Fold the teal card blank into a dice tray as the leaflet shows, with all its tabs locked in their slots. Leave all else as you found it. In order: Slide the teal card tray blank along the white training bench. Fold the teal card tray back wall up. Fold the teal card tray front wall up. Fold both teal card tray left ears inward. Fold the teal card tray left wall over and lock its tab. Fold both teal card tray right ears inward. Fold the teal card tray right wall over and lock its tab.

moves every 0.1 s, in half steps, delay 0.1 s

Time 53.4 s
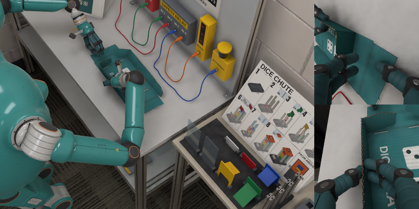C554 R463873546451569553582517554000t500492644i512503645m488507645e486849442 L444876584543571444446570547029t500525646i512480647m488480647e347821603

R499500499 L478488530499494501500t500508502
R499488499 L471506537497492505500t500497500
R500464500 L479514527t500490499
R500448503 L492512509t500490498
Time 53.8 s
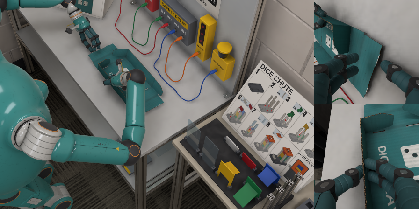C554 R463869546451570552582518554000t500492643i512504645m488507645e487847443 L439876591544571444443569544031t500528647i512480647m488480647e343820603

R500464500 Lt500491498
Lt500496499
R500500500
hold
Rt500521488i500481490 L500502497t500501500
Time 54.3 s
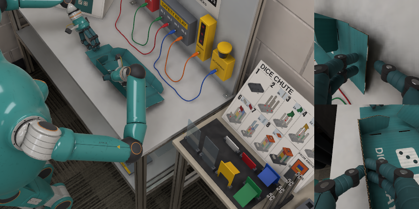C554 R463864546451570552582518554000t500492643i512504645m488507645e488845443 L439877591544571444443569544024t500520646i512480647m488480647e343820603

R500498500 L499502490500498500500
R500494500 L500504479
L512502462e501496501
R500502500 L524500452500500497500e513500502
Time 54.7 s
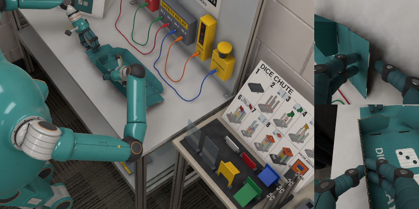C554 R463864546451570552582518554000t500492643i512504645m488507645e488845444 L440877586544571445442569543025t500521646i512480647m488480647e343820603

R501514499 L524494470
R500528500 L517488495500500500500
R500546500 L511484509
R500556500 L509480513
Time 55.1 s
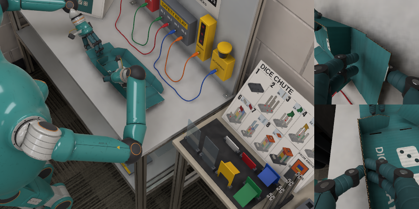C554 R463869546451570552582518554000t500492643i512504645m488507645e487847443 L444875583544571445443570543025t500522646i512480647m488480647e346820604

R499538499 L505486509
L501494504
hold
L501500501t500499500
